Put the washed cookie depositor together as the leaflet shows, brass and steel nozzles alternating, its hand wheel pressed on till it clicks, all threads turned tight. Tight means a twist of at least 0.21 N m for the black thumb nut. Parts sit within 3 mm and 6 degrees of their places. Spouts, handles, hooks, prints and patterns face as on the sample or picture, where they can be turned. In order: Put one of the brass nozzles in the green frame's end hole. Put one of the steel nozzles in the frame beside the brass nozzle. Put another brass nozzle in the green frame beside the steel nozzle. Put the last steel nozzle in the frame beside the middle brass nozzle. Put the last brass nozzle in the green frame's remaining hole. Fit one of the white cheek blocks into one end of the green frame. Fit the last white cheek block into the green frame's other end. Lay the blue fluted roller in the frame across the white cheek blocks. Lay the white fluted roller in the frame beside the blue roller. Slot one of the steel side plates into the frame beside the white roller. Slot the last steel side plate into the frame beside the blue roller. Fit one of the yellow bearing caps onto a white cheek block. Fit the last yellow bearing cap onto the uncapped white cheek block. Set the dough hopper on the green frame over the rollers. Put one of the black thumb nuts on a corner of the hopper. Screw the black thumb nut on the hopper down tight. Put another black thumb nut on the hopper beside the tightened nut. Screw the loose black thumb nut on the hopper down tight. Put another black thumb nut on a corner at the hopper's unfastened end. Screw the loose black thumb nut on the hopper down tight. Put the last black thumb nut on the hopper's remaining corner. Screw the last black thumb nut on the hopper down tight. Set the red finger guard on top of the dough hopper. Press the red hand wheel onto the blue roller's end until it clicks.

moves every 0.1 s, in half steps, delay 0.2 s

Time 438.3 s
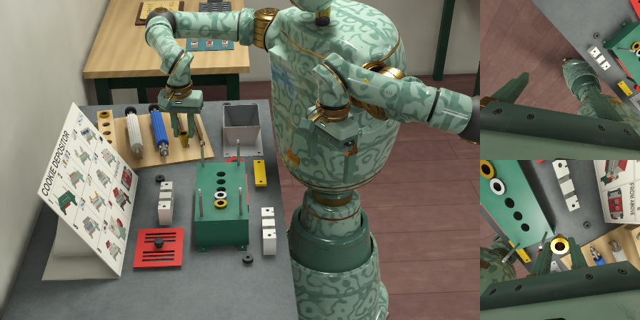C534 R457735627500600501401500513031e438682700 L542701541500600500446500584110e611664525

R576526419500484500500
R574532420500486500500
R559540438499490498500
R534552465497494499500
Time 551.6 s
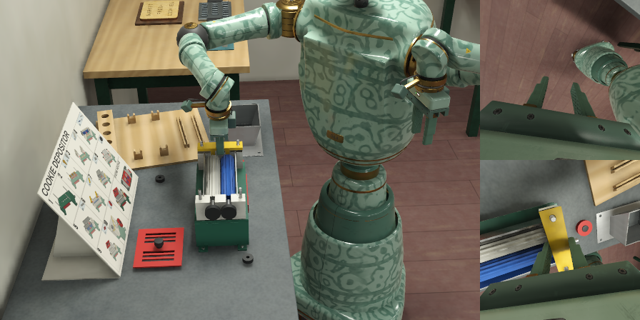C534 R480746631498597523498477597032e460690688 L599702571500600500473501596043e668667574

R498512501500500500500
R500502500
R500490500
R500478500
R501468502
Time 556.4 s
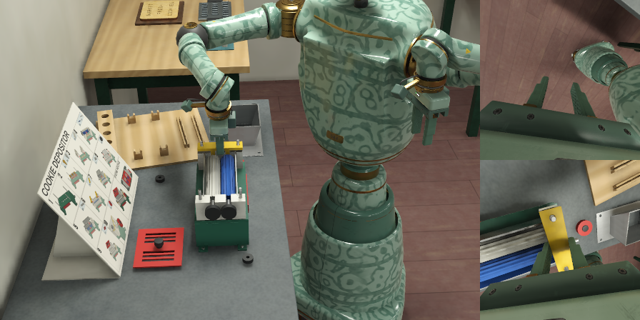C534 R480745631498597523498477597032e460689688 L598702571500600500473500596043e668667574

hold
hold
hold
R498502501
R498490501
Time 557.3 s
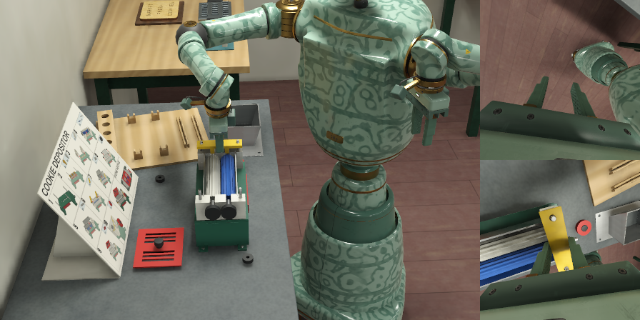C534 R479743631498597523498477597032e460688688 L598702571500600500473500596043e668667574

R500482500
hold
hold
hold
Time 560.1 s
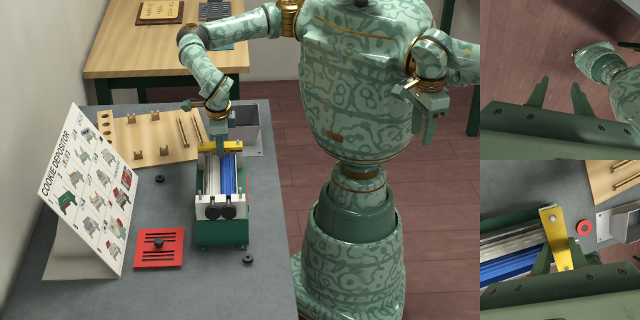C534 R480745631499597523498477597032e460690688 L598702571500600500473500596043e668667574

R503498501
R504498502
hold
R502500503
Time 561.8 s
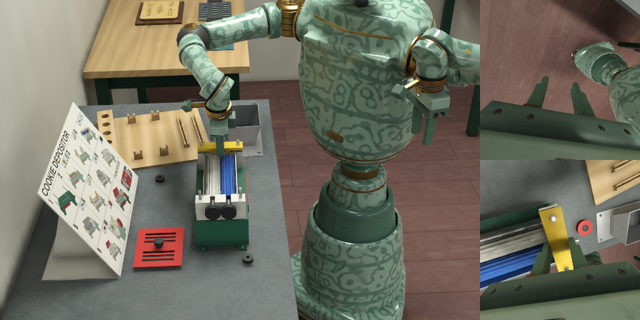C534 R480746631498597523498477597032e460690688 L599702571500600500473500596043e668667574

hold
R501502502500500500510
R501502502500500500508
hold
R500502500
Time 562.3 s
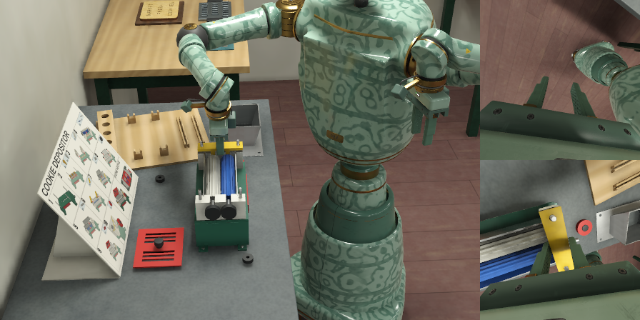C534 R480745631499597523498477597042e460690688 L599702571500600500473501596043e668667574

hold
hold
hold
hold
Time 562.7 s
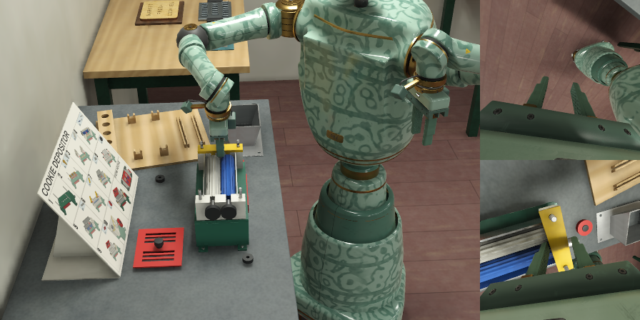C534 R480746631499597523498477597042e460690688 L598702571500600500473500596043e668667574

hold
R499472496
R498444494500502500500
R487428506496514501500
R469426526491530501500
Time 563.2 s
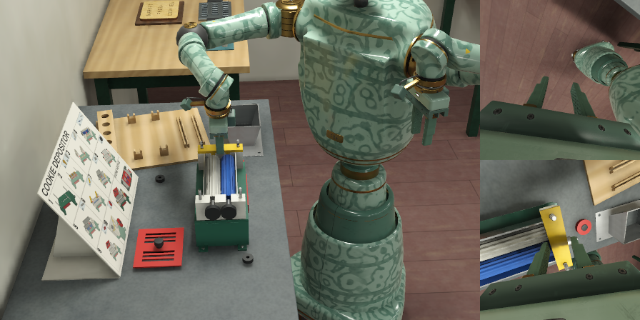C534 R480742630499597523498477597040e460689688 L598702571500600500473500596043e668667574

R443454551487544502500
R424488569485554503500
R415508578483560504500
R412512577484564508500
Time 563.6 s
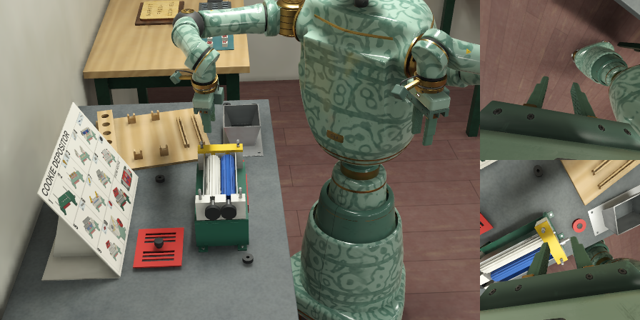C534 R471730637503599515523485596040e457683698 L599702571500600500473500596043e668667574

R412514577483564511500
R412514577485562513500
R412512577489558512500
R417512574492550513500
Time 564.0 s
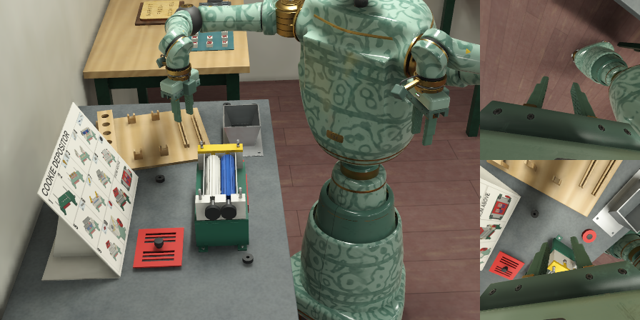C534 R451733654500600501565499576040e455688723 L598702571500600500473500596043e668667574

R431510562495536511500
R451506545497522507500
R474502522499510503500
R493500507
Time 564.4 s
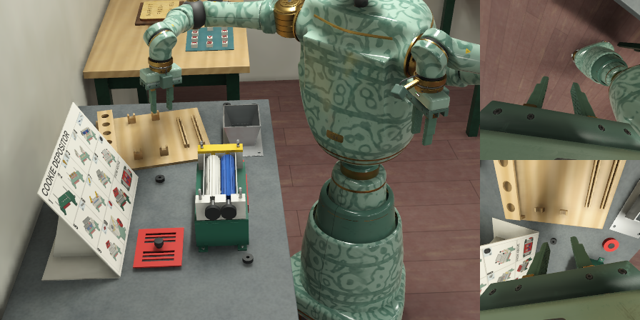C534 R435735668492600496586509550040e459690740 L598702571500600500473500596043e668667574

R500500500
hold
hold
B503499500
B508496500
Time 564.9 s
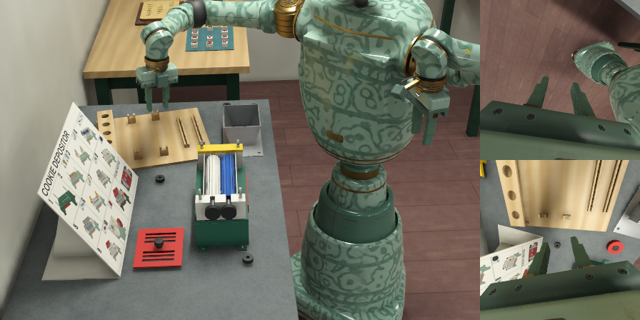C534 R433736670491600496587510548040e459690742 L598702571500600500473500596043e668667574

B514493500
B519491500
B522490501
B524489501
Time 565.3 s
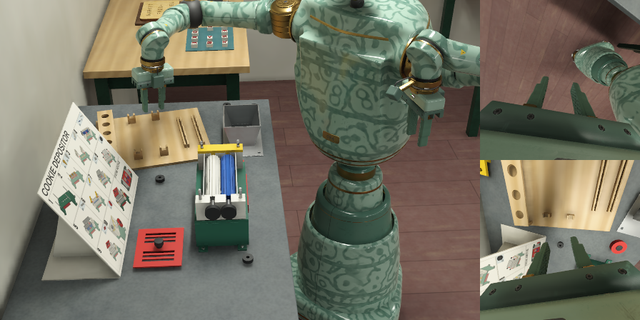C534 R428736669491600496587510548040e456690740 L594702569500600500473500596043e665667572

B526488500
B527488500
B526488500
B523489500
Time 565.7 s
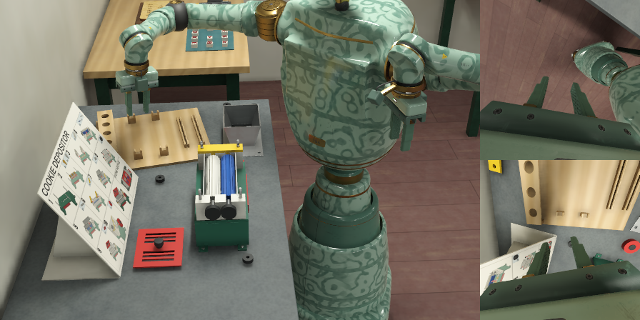C534 R417736664491600496587510548040e445690736 L583702565500600500473500596043e654667568

B519491501
B514494501
B509496500
hold
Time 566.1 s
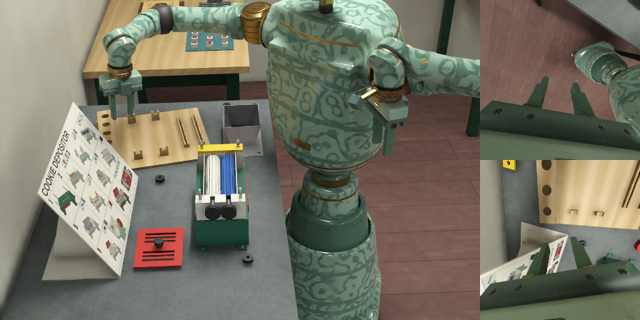C534 R408736660491600496587510548040e435690732 L574702561500600500473500596043e644667564

hold
hold
hold
R500500500
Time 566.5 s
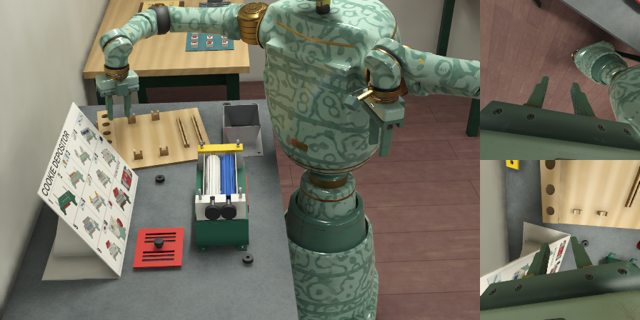C534 R406736659491600496587510548040e433690731 L572702560500600500473500596043e642667563

hold
hold
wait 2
R476512521498504501514
R450526544499508503500
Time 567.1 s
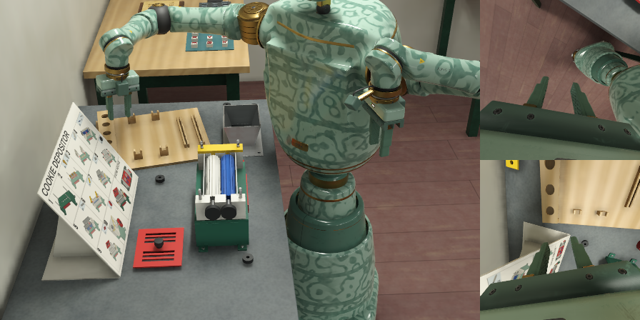C534 R406736659491600496587510548040e433690731 L572702560500600500473500596043e642667563

R430536565498516504500
R415542575497522507500
R410546581497526509500
R408548582497530509500
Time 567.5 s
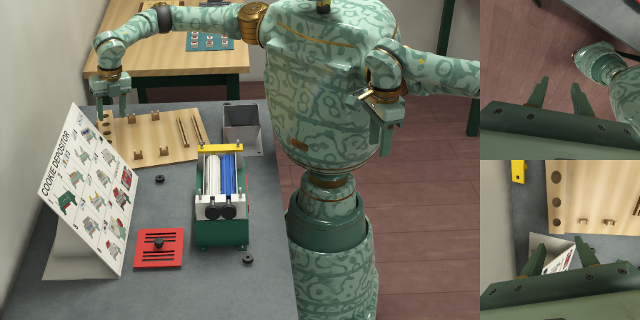C534 R397741667490599496590511543054e434691735 L572702560500600500473500596043e642667563

R407546583497530509500
R405546581498530511500
R409550579498528511500
R417554574500524510500
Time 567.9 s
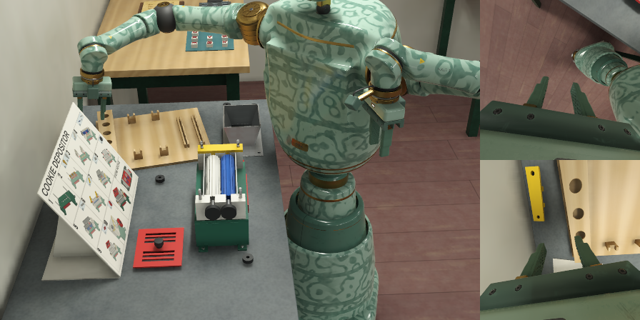C534 R377751685483599496596517523054e436693740 L572702560500600500473500596043e642667563

R443560551500518507500
R472558526501510504500
R491538508501504504500
hold
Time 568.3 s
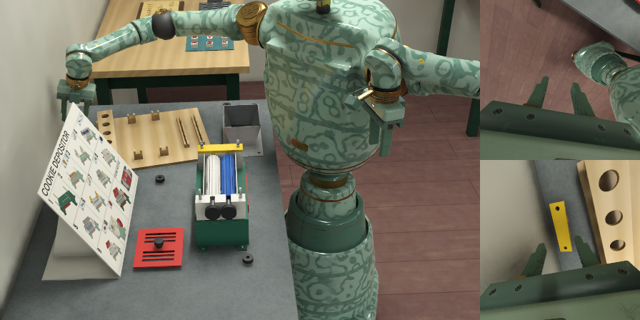C534 R360764699478597499597522505054e435698736 L572702560500600500473500596043e642667563

hold
hold
R499526496
R498550494
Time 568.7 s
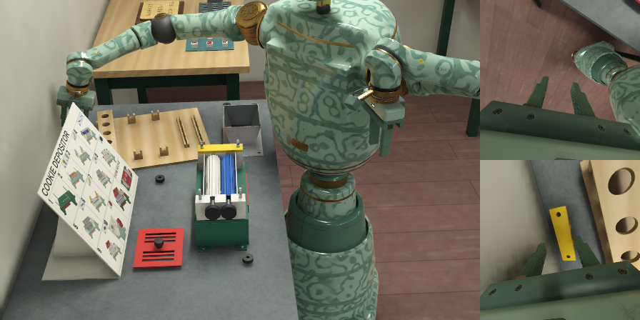C534 R359768700476597499597524504054e435700735 L572702560500600500473500596043e642667563

R499550496
R500534500
R500516500
hold
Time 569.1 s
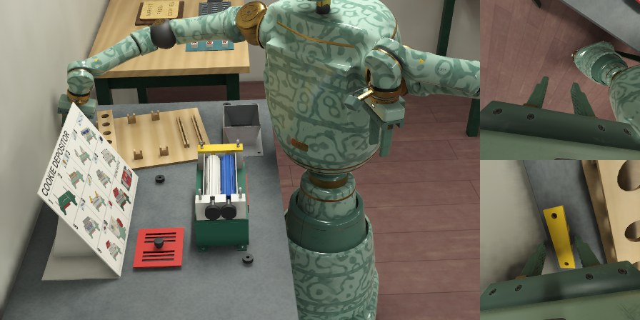C534 R359776700476597499597524504054e435703731 L572702560500600500473500596043e642667563

hold
R501500502
R501500502500500500467
hold
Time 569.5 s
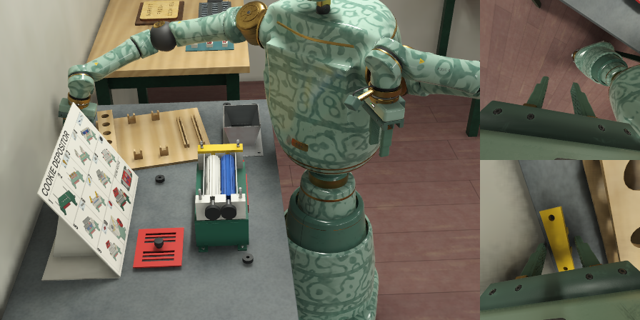C534 R359779699476597499597524504054e435704731 L572702560500600500473500596043e642667563

hold
hold
R502492499
R503466498500498500500
R508436494500494500500
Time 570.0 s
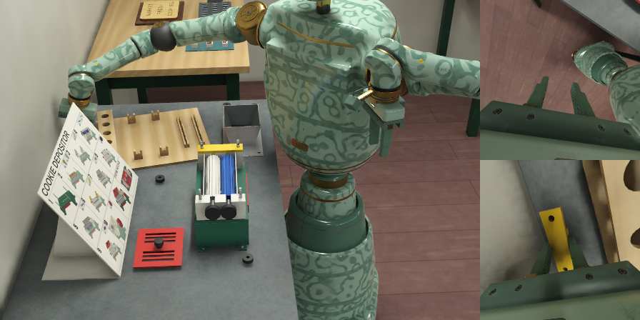C534 R359779700476597499597524504032e435704731 L572702560500600500473500596043e642667563

R528416481500488500500
R550412466500482500500
R573432450499478498500
R589456439501476497500
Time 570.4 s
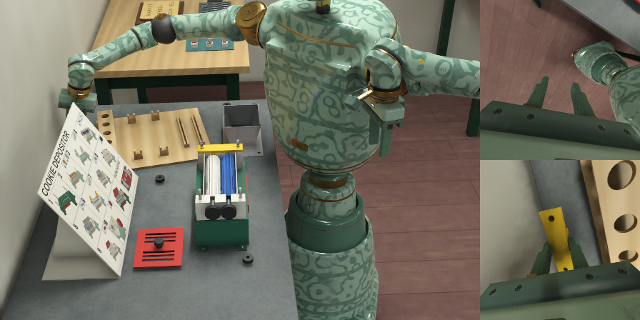C534 R361767697475597498597525508032e436699736 L572702560500600500473500596043e642667563

R596472432501474497500
R596478432499472498500
R599480432499472498500
R601480431499470498500
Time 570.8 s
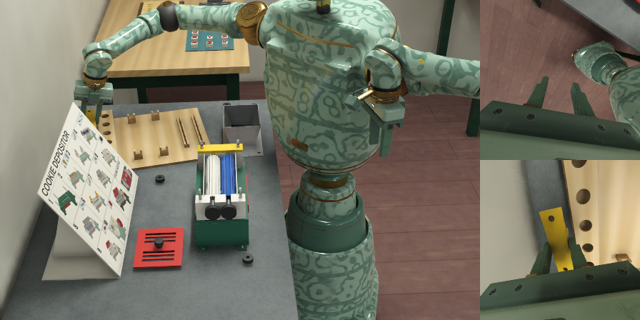C534 R379756685476597494594525525032e439693744 L572702560500600500473500596043e642667563

R600480430499468498500
R598480431501468497500e489500481
R598480431501468497500e485504471
R597480426499466498500e482508464
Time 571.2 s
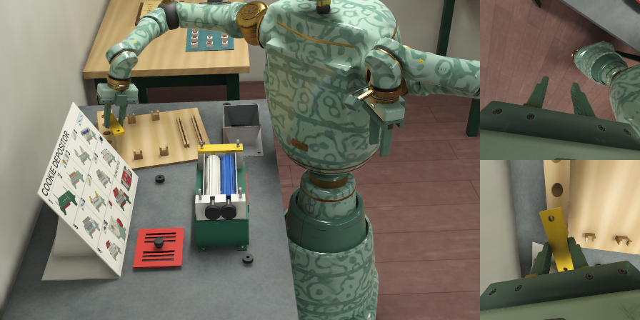C534 R400751671478597489586525545032e439692745 L572702560500600500473501596043e642667563

R595480423499466498500e478512450
R591480421499466498500e475514439
R586480417499466498500e475516428
R582478415500466500500e475510413
